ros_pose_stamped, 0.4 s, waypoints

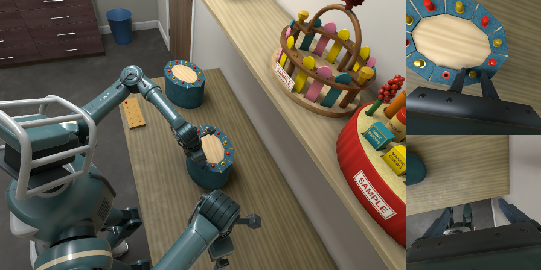R 385 -288 413, 0 0 -100, 0 -100 0, 110. L 513 85 179, 34 0 -94, 0 -100 0, 34. Base. Camera 263 -437 1080, 26 56 -79, 94 -33 7
right_pose: {position: {x: 0.3849, y: -0.2879, z: 0.4130}, orientation: {x: -1.000, y: 0.000, z: 0.000, w: 0.000}}
right_gripper: {position: 0.1100}
left_pose: {position: {x: 0.5134, y: 0.0855, z: 0.1793}, orientation: {x: -0.985, y: 0.000, z: -0.171, w: 0.001}}
left_gripper: {position: 0.0340}
base: {forward: 0.0000, left: 0.0000, turn_left: 0.000}

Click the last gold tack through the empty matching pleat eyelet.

right_pose: {position: {x: 0.3849, y: -0.2878, z: 0.4130}, orientation: {x: -1.000, y: 0.000, z: 0.000, w: 0.000}}
left_pose: {position: {x: 0.5133, y: 0.0858, z: 0.1792}, orientation: {x: -0.985, y: -0.001, z: -0.171, w: 0.001}}
left_gripper: {position: 0.0000}
base: {forward: 0.0001, left: 0.0007, turn_left: 0.000}
